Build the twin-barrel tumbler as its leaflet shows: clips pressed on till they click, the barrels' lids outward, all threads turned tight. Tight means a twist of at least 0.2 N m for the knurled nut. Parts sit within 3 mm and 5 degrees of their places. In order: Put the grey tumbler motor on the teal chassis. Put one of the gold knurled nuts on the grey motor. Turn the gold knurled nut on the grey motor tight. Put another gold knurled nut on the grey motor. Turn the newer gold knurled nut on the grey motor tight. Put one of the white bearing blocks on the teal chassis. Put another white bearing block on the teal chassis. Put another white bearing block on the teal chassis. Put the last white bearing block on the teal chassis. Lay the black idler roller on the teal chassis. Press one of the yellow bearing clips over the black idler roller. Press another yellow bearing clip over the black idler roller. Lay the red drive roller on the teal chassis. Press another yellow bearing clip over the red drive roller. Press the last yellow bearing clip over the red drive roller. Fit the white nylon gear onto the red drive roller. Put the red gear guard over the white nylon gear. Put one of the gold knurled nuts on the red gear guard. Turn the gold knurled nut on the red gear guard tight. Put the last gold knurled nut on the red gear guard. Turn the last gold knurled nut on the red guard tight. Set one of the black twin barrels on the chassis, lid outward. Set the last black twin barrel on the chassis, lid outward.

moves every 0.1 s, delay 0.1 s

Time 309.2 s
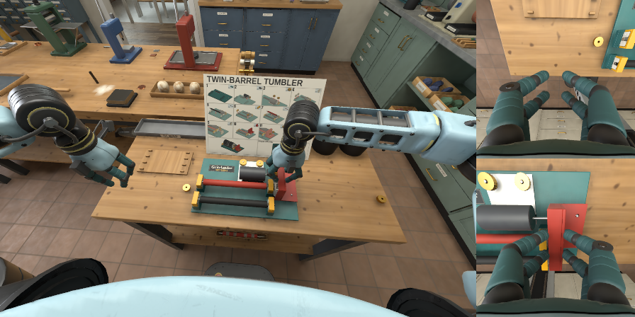C554 R535619321501600499600499494018t519484630i519518630m481517631r481483631e602550288 L421601308500600500600500493018t518517631i519483631m481483631r481518631e374548247

R500509499
hold
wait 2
R501500499
Rt500509497i500482492m500481492r500518492
Rt500503499i500494498m500493498r500506498
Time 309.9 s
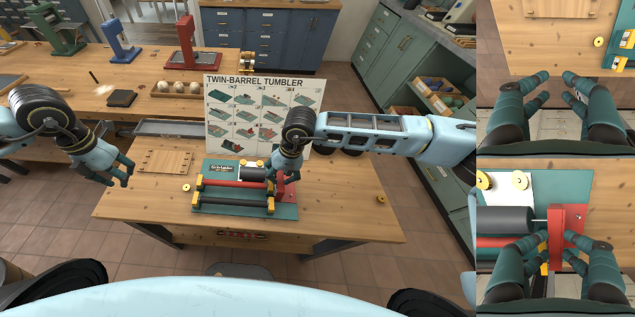C554 R535622321501600500600499494018t519484630i519518630m481517631r481483631e601551288 L421601308500600500600500493018t518517631i519483631m481483631r481518631e374548247

Rt500499500i500501500m500501500r500499500
Rt500497500i500503500m500503500r500497500
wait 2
R501498499
R501491499t500499500m500501500r500499500
R501483499
R501477499t500498500m500501500r500499500
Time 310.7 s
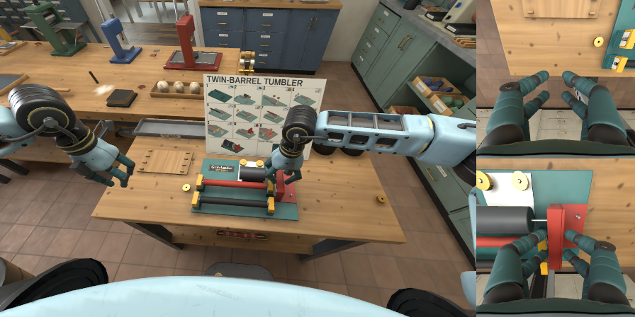C554 R535621321501600499600499494025t519480630i519521630m481520631r481480631e601551288 L421601308500600500600500493018t518517631i519483631m481483631r481518631e374548247

R500476499t500499501i500501501m500501500
R501482498
hold
hold
hold
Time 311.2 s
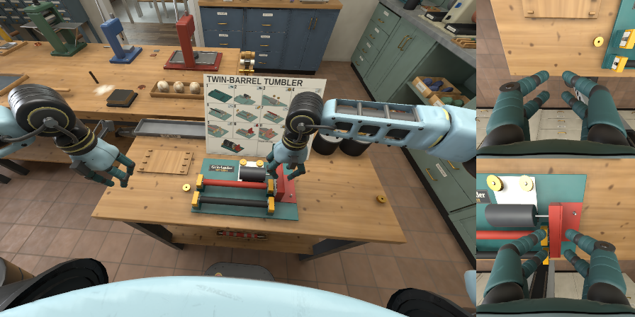C554 R535613321501600500600499494027t519479631i519522631m481521631r481479631e602548287 L421601308500600500600500493018t518517631i519483631m481483631r481518631e374548247

hold
R508497498
R518494496t500499500m500501500r500499500
R534491493500499500500e526494477
R548490490500498500500t500498500i500501500r500498500e532494468
R560491488m500501500r500499500e537496458
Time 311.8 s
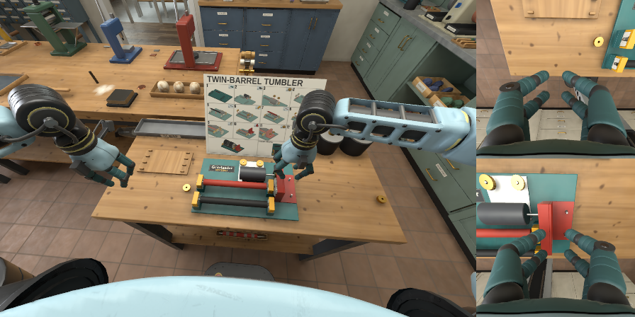C554 R542612320501600500600499495028t519478631i519522631m481522631r481478631e606547284 L421602308500600500600500493018t518517631i519483631m481483631r481518631e374548247

R566495487500498500500m500501500r500499500e538501451
R569498486500498500500e536505446
R570500486500498500500i500501500m500501500r500499500e530505445
R570501486500498500500
R570502486500498499500t500499500i500501500m500501500r500499500
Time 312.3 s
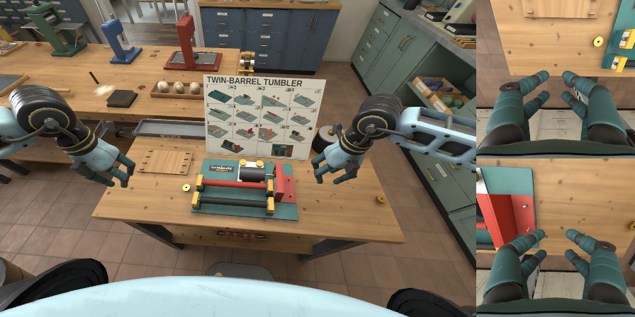C554 R569610315500600500600500498030t519477631i519523631m481523631r481477631e622548263 L421602308500600500600500493018t518517631i519483631m481483631r481518631e374548247

R570503486500498499500r500499500
R570505486500498499500t500499500i500501500m500501500r500499500
R570506486500498499500
R570508486500498499500t500499500i500501500m500501500r500499500
R568513487500498499500
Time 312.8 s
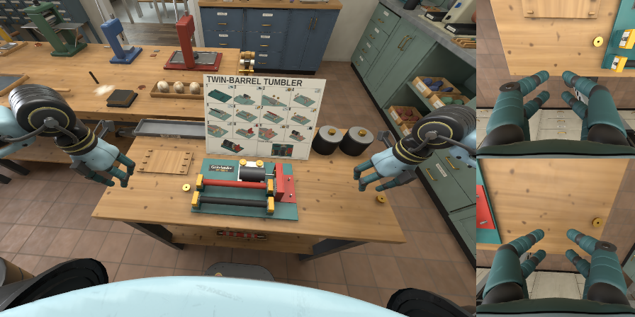C554 R598612310499600501600501501032t519476631i519524631m481524631r481476631e628550241 L421601308500600500600500493018t518517631i519483631m481483631r481518631e374548248

R564521487500498499500i500501500m500501500r500499500
R557531489
R548538490500498499500
R533536493
R519530495
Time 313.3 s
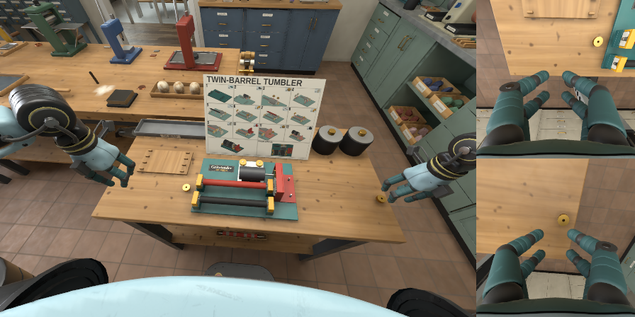C554 R622623306499600500600501504034t519475631i519525631m481525631r481475631e629552231 L421601308500600500600500493018t518517631i519483631m481483631r481518631e374548248

R508518498
hold
R500502499
hold
hold
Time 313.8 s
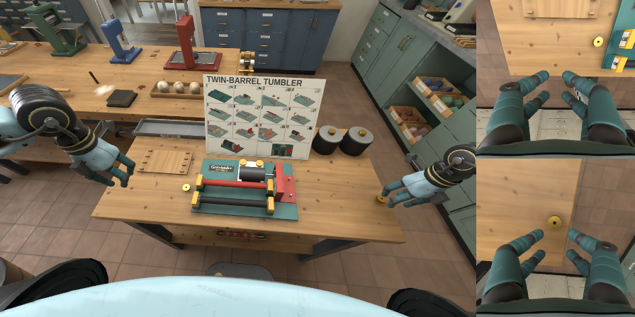C554 R625629305500600500600500504034t519475631i519525631m481525631r481475631e629553231 L421601308500600500600500493018t518517631i519483631m481483631r481518631e374548248

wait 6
R499499499
hold
hold
hold
R499507501
R499515502
R498522502
R499525501
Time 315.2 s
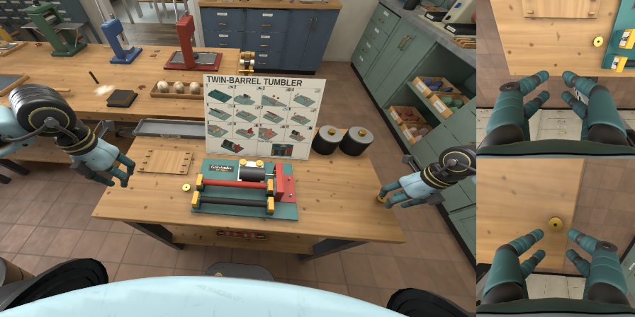C554 R625632306500600500600500504034t519475631i519525631m481525631r481475631e629553232 L421601308500600500600500493018t518517631i519483631m481483631r481518631e374548248

R499524500
R500521499
R500514499
hold
hold
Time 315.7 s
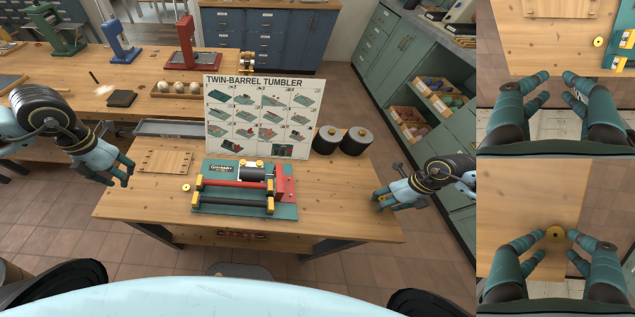C554 R625641306500600500600500504034t519475631i519525631m481525631r481475631e628554236 L421601308500600500600500493018t518517631i519483631m481483631r481518631e374548248

hold
Rt500506500i500494500m500495500r500505500
hold
Rt500506500i500494500m500494500r500505500
Rt500506500i500494500m500494500r500505500
Rt500501499i500499499m500495500r500505500
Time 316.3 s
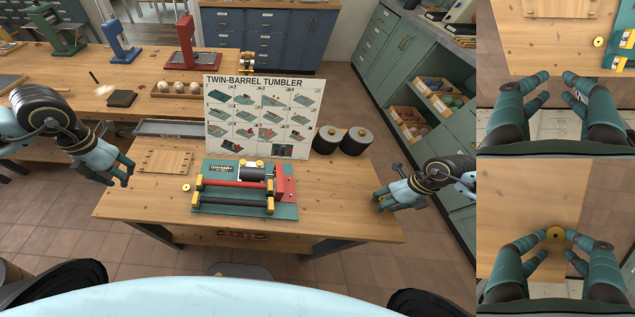C554 R625641306500600500600500504025t519480632i519521632m481521631r481479631e629554236 L421601308500600500600500493018t518517631i519483631m481483631r481518631e374548248

Rm500495500r500505500
Rt500500499i500499499m500495500r500505500
Rm500495500r500505500
Ri500499500m500495500r500505500
R499499499m500495500r500505500
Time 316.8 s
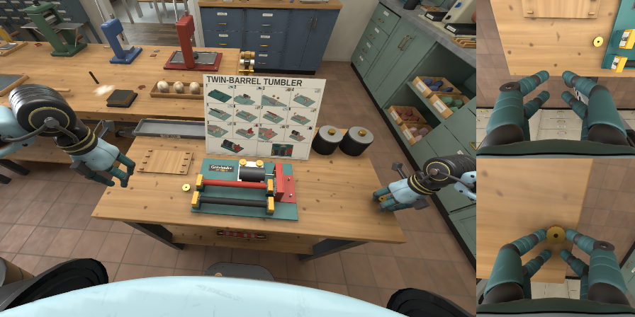C554 R625641306500600500600500504025t519480631i519521631m481513631r481486631e628554236 L421601308500600500600500493018t518517631i519483631m481483631r481518631e374548248

Rm500495500r500505500
Rm500495500r500505500
Rm500495500r500505500
Ri500497499m500498499r500501499
Rt500505499i500492498m500494497r500505497
